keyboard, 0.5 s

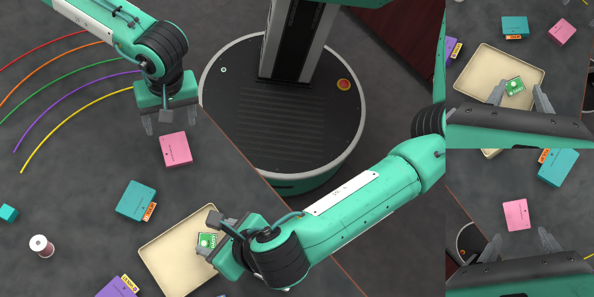R -53 894 463, 5 99 -15, -96 0 -27, 76. L 36 911 238, -44 83 35, 63 0 78, 55. Camera 949, 5 91 42, 100 -6 0

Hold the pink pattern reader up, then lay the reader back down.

L> d6 r5 s5 i7 q28 j16 z3
